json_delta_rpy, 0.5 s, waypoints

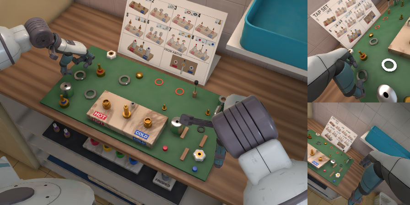R 627 -79 365, 0 0 -100, 90 44 0, 119, tips 21 -14 152, 30 130 154, 6 130 155. L 583 626 46, -12 0 -99, -99 5 11, 30, tips 24 -23 135, 24 -93 137, 9 -54 93. Base. Camera 237 -276 1043, 38 46 -80, 76 -65 -1

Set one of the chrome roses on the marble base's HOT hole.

{"right": {"position": {"x": 0.0, "y": 0.1, "z": 0.0}}, "left": {"position": {"x": 0.9, "y": 0.2, "z": -39.5}, "rotation": {"roll": 0.0, "pitch": -0.1, "yaw": 0.0}, "grip": 0.26, "thumb": {"thumb_x": -0.1, "thumb_y": 0.0, "thumb_z": -0.1}, "index": {"index_x": 0.0, "index_y": -0.1, "index_z": 0.0}, "middle": {"middle_x": -0.5, "middle_y": 0.2, "middle_z": 0.2}}, "base": {"forward": 0.2, "left": -0.1, "turn_left": 0.0}}
